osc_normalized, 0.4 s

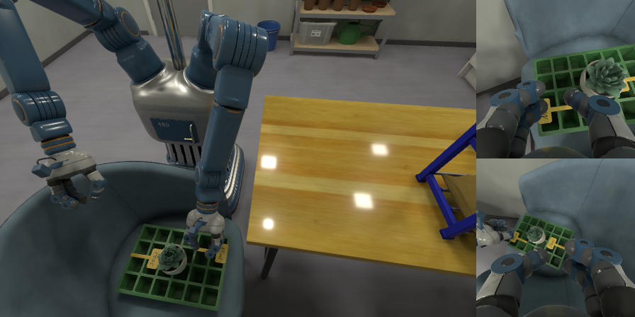R 577 -48 834, 54 35 -77, 36 -92 -17, 19, tips 0 -21 114, 15 21 116, -15 21 116. L 599 224 645, 63 -5 -77, -10 -100 -2, 22, tips 0 23 116, 15 -22 117, -15 -22 117. Camera 768 371 1292, -61 -12 -78, -15 99 -3

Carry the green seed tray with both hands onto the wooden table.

[0.044, 0.031, -0.389, -0.212, 0.231, -0.319, 0.73, 0.000, -0.004, 0.006, 0.000, 0.002, 0.004, 0.000, 0.002, 0.004, 0.097, 0.207, -0.133, 0.036, 0.121, 0.107, 0.72, 0.000, 0.017, 0.007, 0.000, 0.002, 0.008, 0.006, -0.002, 0.003]
